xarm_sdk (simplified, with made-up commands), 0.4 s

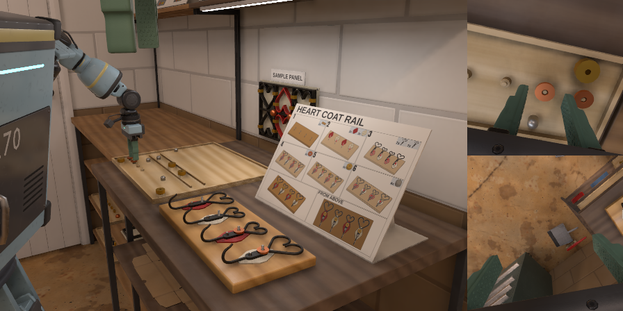R 380 -336 458, 0 0 -100, 0 100 0, 110. L 129 716 41, 0 0 -100, -45 89 0, 41. Base. Camera 454 -714 457, 3 96 -29, 100 -4 -2
right.set_servo_cartesian([379.9, -335.6, 457.8, 179.8, 0.2, -179.9])
right.set_gripper_position(850)
left.set_servo_cartesian([129.0, 715.6, 40.6, -179.9, 0.0, -153.3])
left.set_gripper_position(319)
base.move(0.0, 0.0, 0.0)

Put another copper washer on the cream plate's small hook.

right.set_servo_cartesian([379.8, -335.6, 458.0, 179.8, 0.2, -179.9])
left.set_servo_cartesian([129.0, 715.4, 29.9, -179.9, 0.0, -153.3])
base.move(0.1, 0.1, 0.0)
